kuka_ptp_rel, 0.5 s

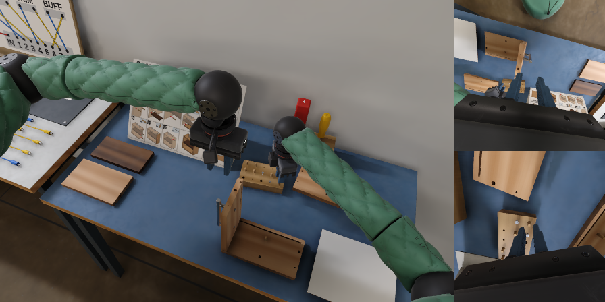R joints 62 35 -73 93 67 -91 -66, 818 -146 76, 0 0 -100, -87 -50 0, 16. L joints 84 28 -78 120 90 -101 -88, 597 -30 339, -1 0 -100, 0 100 0, 30. Torso joints 753. Base. Camera 181 -216 931, 60 24 -76, 37 -93 0

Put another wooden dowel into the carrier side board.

R: PTP_REL {A1 -0.50, A2 -0.22, A3 -0.09, A4 -0.67, A5 -0.31, A6 0.53, A7 0.13}
L: PTP_REL {A1 -0.01, A2 0.00, A3 0.00, A4 -0.07, A5 0.01, A6 0.00, A7 -0.06}
